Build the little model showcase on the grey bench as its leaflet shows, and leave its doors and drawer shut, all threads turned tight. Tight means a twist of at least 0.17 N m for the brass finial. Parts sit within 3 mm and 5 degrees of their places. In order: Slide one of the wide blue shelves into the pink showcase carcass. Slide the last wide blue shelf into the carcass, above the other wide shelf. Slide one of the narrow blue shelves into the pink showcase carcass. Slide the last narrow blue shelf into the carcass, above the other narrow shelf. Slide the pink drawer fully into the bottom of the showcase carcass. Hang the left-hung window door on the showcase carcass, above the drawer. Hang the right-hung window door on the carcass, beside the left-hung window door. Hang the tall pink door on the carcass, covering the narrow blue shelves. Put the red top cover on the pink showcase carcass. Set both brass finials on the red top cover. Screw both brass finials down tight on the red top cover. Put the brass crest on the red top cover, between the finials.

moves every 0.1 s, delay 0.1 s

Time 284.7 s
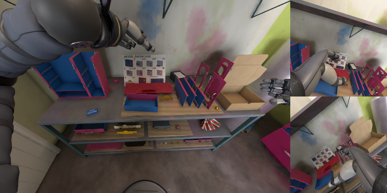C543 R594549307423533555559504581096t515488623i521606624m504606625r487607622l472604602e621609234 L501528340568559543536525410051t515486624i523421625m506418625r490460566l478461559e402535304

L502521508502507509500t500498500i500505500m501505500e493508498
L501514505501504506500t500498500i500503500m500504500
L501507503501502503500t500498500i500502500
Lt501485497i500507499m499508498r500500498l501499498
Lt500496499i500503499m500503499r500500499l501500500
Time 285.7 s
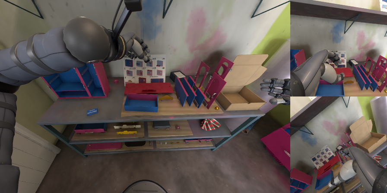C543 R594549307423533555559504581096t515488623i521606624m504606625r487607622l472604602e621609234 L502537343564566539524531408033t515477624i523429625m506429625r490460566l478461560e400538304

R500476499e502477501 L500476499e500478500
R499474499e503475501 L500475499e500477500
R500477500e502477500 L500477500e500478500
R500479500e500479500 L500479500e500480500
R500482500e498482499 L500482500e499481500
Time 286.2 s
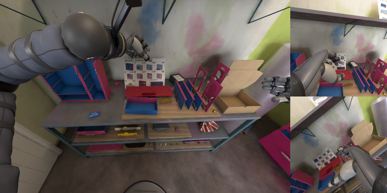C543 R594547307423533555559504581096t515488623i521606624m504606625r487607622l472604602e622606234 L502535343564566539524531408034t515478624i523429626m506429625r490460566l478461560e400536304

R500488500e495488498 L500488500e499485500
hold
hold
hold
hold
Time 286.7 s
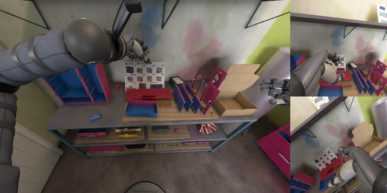C543 R594549307423533555559504581096t515488623i521606624m504606625r487607622l472604602e621609234 L502537343564566539524531408034t515478624i523429626m506429625r490460566l478461560e400538304

hold
B502500502
B511500509
B524500521
R498501505 L498502505499500500500 B538501533
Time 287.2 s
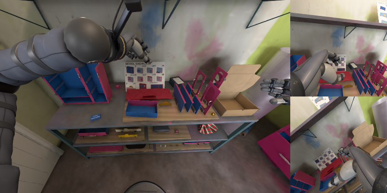C543 R594549307423533555559503581096t515488623i521606624m504606625r487607622l472604602e621609239 L502536344564566539524532408034t515478624i523429626m506429625r490460566l478461560e399538307

R498502509 B549502543
R498501508 B557503549
B560503551
B559503549
B555502546
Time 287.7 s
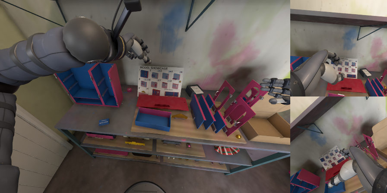C543 R594549307423533555559504581096t515488623i521606624m504606625r487607622l472604602e621609233 L502537343564566539524530408034t515478624i523429626m506429625r490460566l478461560e400538303

B548502540
B537501532
B524501520
hold
R501498492 L502496493 B501500495
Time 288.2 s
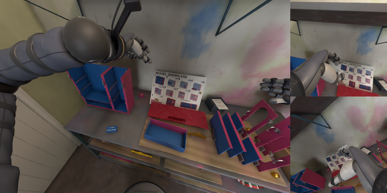C544 R594549307423533554559504581096t515488623i521606624m504606625r487607622l472604602e622608232 L502537343565566538524530408034t515478624i523429626m506429625r490460566l478461560e400538302

B499500483
B500500471
L501502503 B500500460
R501501503 L501502504 B500500451
B500500442
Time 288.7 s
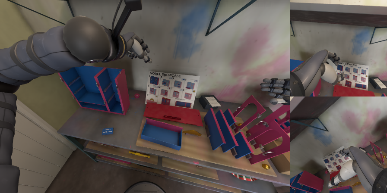C543 R594549306423533555559504581096t515488623i521606624m504606625r487607622l472604602e622609231 L502537343565566539524530408034t515478624i523429626m506429625r490460566l478461560e402538306

B500500435
L502499497 B500500429
R501500499 L501500499500501500500 B500500425
B500500422
B500500422
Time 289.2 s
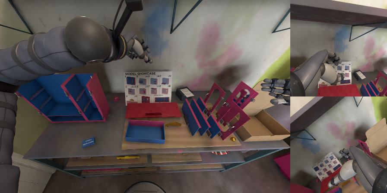C543 R594549306423533555559504581096t515488623i521606624m504606625r487607622l472604602e621609234 L502537343565566538523531408034t515478624i523429626m506429625r490460566l478461560e400538304

B500500424
B500500427
B500500432
B500500439
B500500448
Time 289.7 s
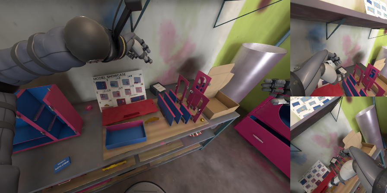C543 R594549306423533555559504581096t515488623i521606624m504606625r487607622l472604602e621609231 L502537343565566538523530408034t515478624i523429626m506429625r490460566l478461560e402538306

B500500457
B500500467
R498500501 B500500479
L498500500 B500500491
L497500500500499500500
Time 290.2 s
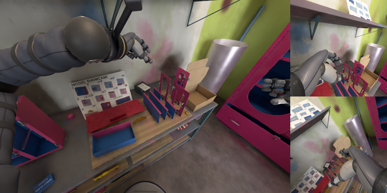C543 R594549306423533555559504581096t515488623i521606624m504606625r487607622l472604602e621609234 L502537343565566538523530408034t515478624i523429626m506429625r490460566l478461560e400538304

hold
hold
hold
hold
L500503501500501501500
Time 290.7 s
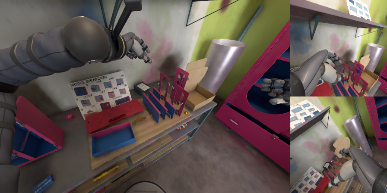C543 R594549306423533555559504581096t515488623i521606624m504606625r487607622l472604602e621609234 L502537343564566539524531408034t515478624i523429626m506429625r490460566l478461560e400538304

L500508503501502503500
L501514506501504506500
L502520508501506508500
L503526510502508511500
L503531512503510513500
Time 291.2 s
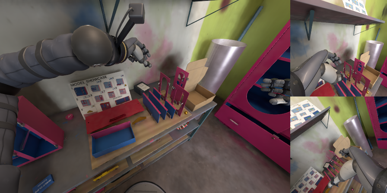C543 R594549306423533555559504581096t515488623i521606624m504606625r487607622l472604602e621609234 L503544346560572535514534407034t515478624i523429626m506429625r490460566l478461560e399542304

L504534514503510514500e497510501
L504536514503510514500e499507501
L505536513503511514500
L504536514503511515500
L504536514503511515500
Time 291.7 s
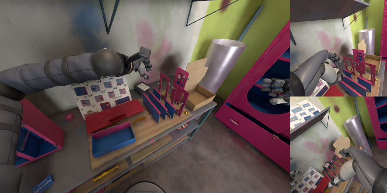C543 R594549306423533555559504581096t515488623i521606624m504606625r487607622l472604602e621609234 L504561352547583529488539409034t515478624i523429626m506429625r490460566l478461560e399546305

L504536514503511514500
L505537513503511514500
L505536513503510515500e509501506
L504536513503510515500
L505536513503511515500
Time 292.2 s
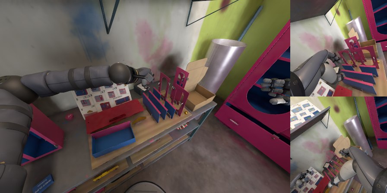C543 R594549306423533555559504581096t515488623i521606624m504606625r487607622l472604602e621609233 L506584361526593527457536417034t515478624i523429626m506429625r490460566l478461560e405550309

L505537513502511514500
L504536513503510514500
L504536513503510515500
L505537513503511515500e521502509
L505537513503511514500e520503508
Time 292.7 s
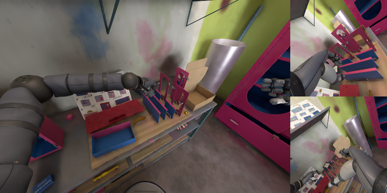C543 R594549306423533555559504581096t515488623i521606624m504606625r487607622l472604602e621609233 L508604368504596528432523430034t515478624i523429626m506429625r490460566l478461560e414553313

L505536513503511514500e522505508
L504536512503510514500e524507508
L504534511503510513500e524505507
L504529510503509511500e520505505
L503523508502507509500
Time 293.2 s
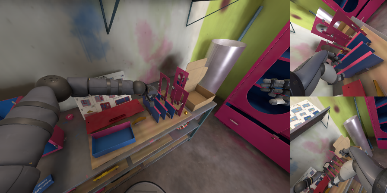C543 R594549306423533555559504581096t515488623i521606624m504606625r487607622l472604602e621609233 L510624375486593534416507446034t515478624i523429626m506429625r490460566l478461560e426556317

L502516505501504507500
L501510503501503504500
hold
L499501500
hold
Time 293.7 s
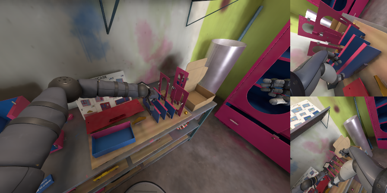C543 R594549306423533555559504581096t515488623i521606624m504606625r487607622l472604602e621609233 L510630377480591537412500452034t515478624i523429626m506429625r490460566l478461560e430557318

L500500500
hold
L501503500
L500507501500500501500
L500513502
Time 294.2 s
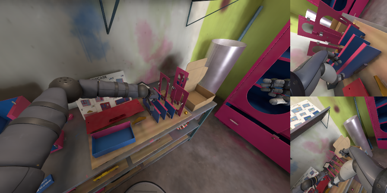C543 R594549306423533555559504581096t515488623i521606624m504606625r487607622l472604602e621609234 L510632378479591537412500452034t515478624i523429626m506429625r490460566l478461560e430558318

L500518503
L499519503
L498517503
L498513502
L499508501
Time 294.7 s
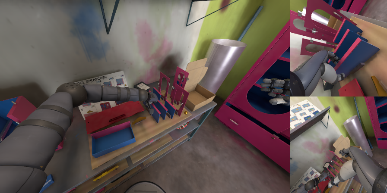C543 R594549306423533555559504581096t515488623i521606624m504606625r487607622l472604602e621609233 L510640379479591537412499452034t515478624i523429626m506429625r490460566l478461560e432564318

L500504501
hold
hold
Lt500496500i500505499m500503500
Li500506500m500504501
Lt500496500m500504500
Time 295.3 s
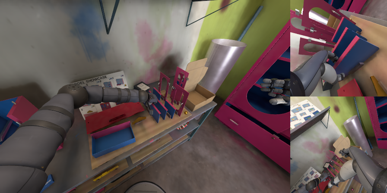C543 R594549306423533555559504581096t515488623i521606624m504606625r487607622l472604602e621609233 L510642379479591537412499452030t515476624i523431625m506430625r490460566l478461560e432565318

Lt500496500i500504500m500505500
Li500505500m500505500
Lt500497500i500505500m500505500
Lt500497500i500505500m500505500
Lt500497500i500505500m500505500
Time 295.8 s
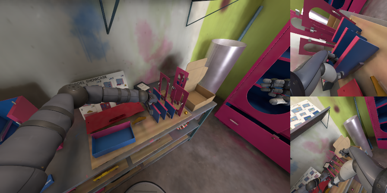C543 R594549306423533555559504581096t515488623i521606624m504606625r487607622l472604602e621609233 L510642379479591537412499452019t515471624i523438626m506437625r490460566l478461560e432565318

Lt500497500i500505500m500505500
Lt500496500i500506500m500505500
Li500506500m500505500
Lt499496501i500506500m500505500
Lt499496500i500500499m500505499
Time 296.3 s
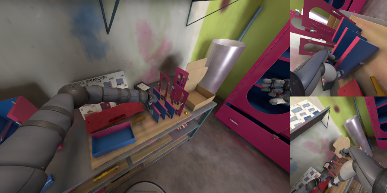C543 R594549306423533555559504581096t515488623i521606624m504606625r487607622l472604602e621609233 L510642379479591537412499452006t516466624i524446626m506444626r490460566l478461560e432565318

Lt500495500m500504500
Lt500494500m500500499
Lt501492498i499507499m500504498r500500499
Lt502480491i497513496m499511493r500500497l501500498
Lt504469484i495520492m498518490
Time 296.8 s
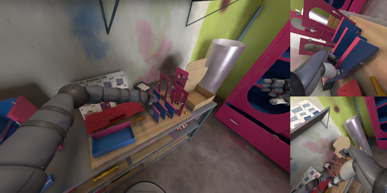C543 R594549306423533555559504581096t515488623i521606624m504606625r487607622l472604602e621609234 L510642379479591537412499452000t515462625i524446626m506446626r490460566l478461560e432565318

Lt505467482i494520490m498518489r500500497l501500497
L499499499t505466482r500500497l501500497
L499496499r500500497
L499492499i493519491r500500497l500500498
L499485499r500500497l500500498
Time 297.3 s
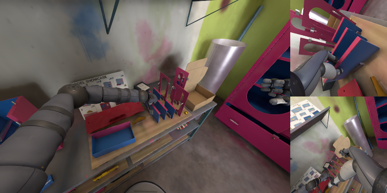C543 R594549306423533555559504581096t515488623i521606624m504606625r487607622l472604602e621609233 L510641379479591537412499452000t516461624i526448626m507448625r490460561l479461555e432565318

L499478499e498483501
L500474497499498498500r500499497l500499498
L500472495497496496500
L501472493494494494500
L501474490492492492500m498516491r499499499l500499499
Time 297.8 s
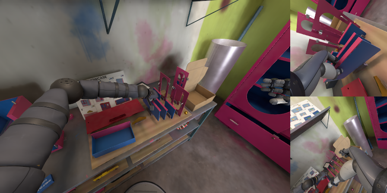C543 R594549306423533555559504581096t515488623i521606624m504606625r487607622l472604602e621609233 L510629378482592533414502448000t515461624i525449626m507448625r491459557l479460553e429557318

L501475488491491490500
L500476486491490489500
L500476486490489489500r500498499l500499499e486491496
L500476486490489489500e487491496
L501476486490489489500e488492496
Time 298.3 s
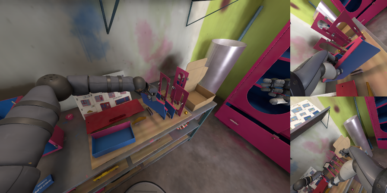C543 R594549306423533555559504581096t515488623i521606624m504606625r487607622l472604602e621609233 L511617370496599514426507433000t515461624i525449626m505448625r490458556l478459551e421553316

L501477485490490489500
L500476486490490489500
L499477486490489489500
L500480487491490490500i494520490
L500483489493492492500
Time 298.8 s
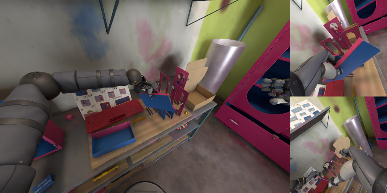C543 R594549306423533555559504581096t515488623i521606624m504606625r487607622l472604602e621609233 L512604362516599497443507418000t515461624i524449626m505448625r490457556l478458551e414551313

L500488492495495494500
L500492495496497496500
L500496498498498498500
L500498499
hold
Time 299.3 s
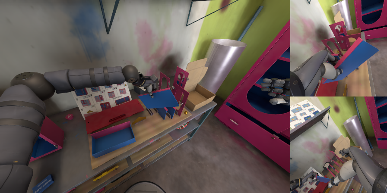C543 R594549306423533555559504581096t515488623i521606624m504606625r487607622l472604602e621609233 L512600359524597492450505414000t514461624i522448626m505449625r490457556l478458551e412550313

hold
L500499500
B500500506
B500500516
B500500528
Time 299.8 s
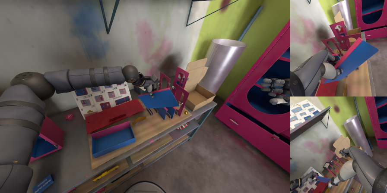C543 R594549306423533555559504581096t515488623i521606624m504606625r487607622l472604602e621609235 L512600359524597492450505414000t514461624i522448626m505449625r490457556l478458551e411550312

L498499500500500499500 B500500538
R497499501 L497499500 B500500548
B500500557
B500500565
B500500571
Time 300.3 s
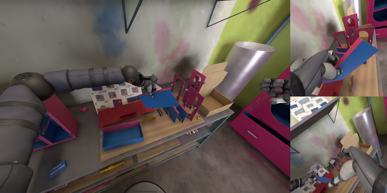C543 R594549307423533555559504581096t515488623i521606624m504606625r487607622l472604602e621609237 L512600359524597492450505414000t514461624i522448626m505449625r490457556l478458551e409550310

R499500500 B500500575
L498499500t505466482i495521489m500515491 B500500577
B500500578
B500500578
B500500576
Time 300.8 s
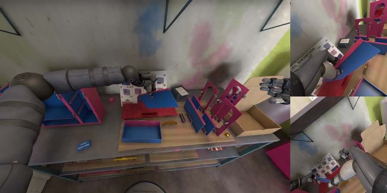C543 R594549307423533555559504581096t515488623i521606624m504606625r487607622l472604602e621609233 L511600359524597492450505414000t514462624i524450625m506448625r490457556l478458551e412550312

B500500571
B500500566
L501499499 B500500559
B500500550
R501500498 B500500540
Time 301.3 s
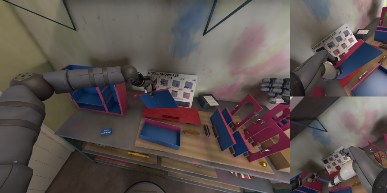C543 R594549307423533555559504581096t515488623i521606624m504606625r487607622l472604602e621609235 L512600359524597492450505414000t514462624i524450625m506448625r490457556l478458551e410551311

B500500531
L502498499 B500500520
B500500508
R502500499 L502499499
hold
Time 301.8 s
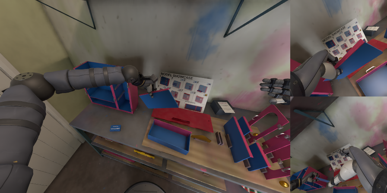C543 R594549307423533555559504581096t515488623i521606624m504606625r487607622l472604602e621609233 L512600359524597492450505414000t514462624i524450625m506448625r490457556l478458551e413550312

hold
R499499499
hold
hold
hold
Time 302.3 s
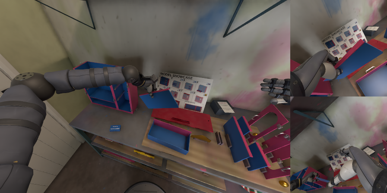C543 R594549306423533555559504581096t515488623i521606624m504606625r487607622l472604602e621609233 L512600359524597492450505414000t514462624i524450625m506448625r490457556l478458551e412551313

hold
L500499499
L499499497499498500500
L499500495497496500500e499505500
L498500493495495500500e498510500
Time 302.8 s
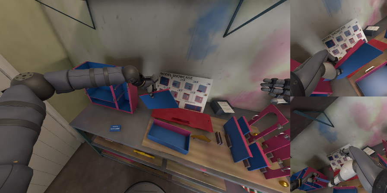C543 R594549306423533555559504581096t515488623i521606624m504606625r487607622l472604602e621609233 L512600358524597491452504413000t514462624i524450625m506448625r490457556l478458551e412550312

L496500491493493500500e498512500
L493499491490489500500e496512499
L487498491488486499500t506466482i493521489m499515492e494516499
L480497491485482498500e489520495
L472497492482477496500e485525492
